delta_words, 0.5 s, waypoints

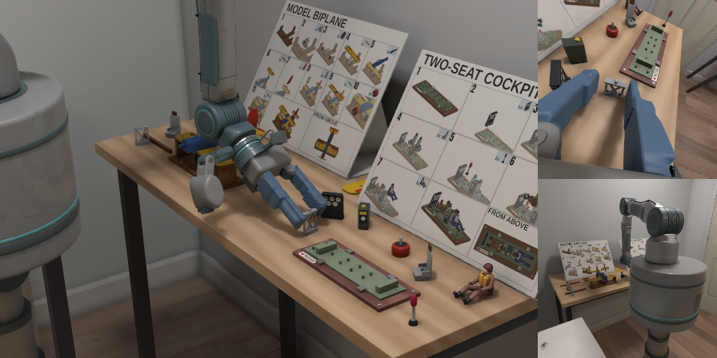R 27 690 1438, 56 58 -59, -73 0 -69, 44. Base. Camera 726, -2 39 92, 100 4 0

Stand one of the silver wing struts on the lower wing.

R right 5 down 13 near 5 tipaway 0 B500500500
